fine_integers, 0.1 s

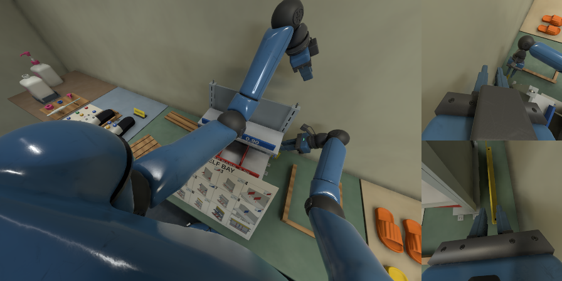R 679 -97 129, 2 69 -72, 100 5 8, 23. L 713 -31 493, 42 -55 -72, -90 -30 -30, 20. Base. Camera 97 36 746, 54 29 -79, 48 -88 0
67890,-9659,12932,-17128,-18653,-7772,2283,71282,-3136,49276,21502,-17418,10790,1996,0,0,0

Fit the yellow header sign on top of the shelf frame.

67845,-9508,12167,-17474,-17741,-7512,2283,71276,-3136,49278,21500,-17418,10788,1996,1,2,-3
